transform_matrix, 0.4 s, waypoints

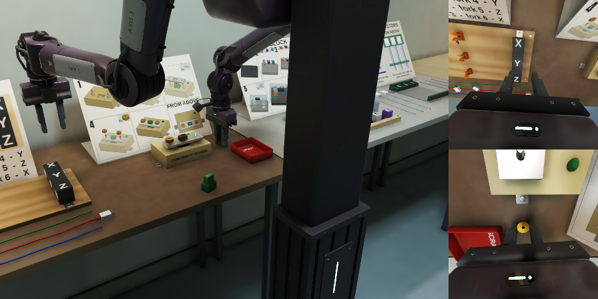R 482 -144 16, -1 0 -100, 100 8 -1, 24. L 505 367 190, 0 0 -100, 0 -100 0, 36. Base. Camera -576 530 602, 75 -49 -44, -55 -84 -1
right matrix: -0.080 0.997 -0.005 0.482 0.997 0.080 0.001 -0.144 0.002 -0.005 -1.000 0.016; gripper: 0.024
left matrix: 1.000 0.000 -0.002 0.505 0.000 -1.000 -0.001 0.367 -0.002 0.001 -1.000 0.190; gripper: 0.036
base: 0.000 0.000 0.000

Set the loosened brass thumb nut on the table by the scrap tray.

right matrix: -0.086 0.996 -0.003 0.482 0.996 0.086 0.001 -0.143 0.001 -0.003 -1.000 0.013; gripper: 0.042
left matrix: 1.000 0.000 -0.001 0.506 0.000 -1.000 -0.001 0.367 -0.001 0.001 -1.000 0.190
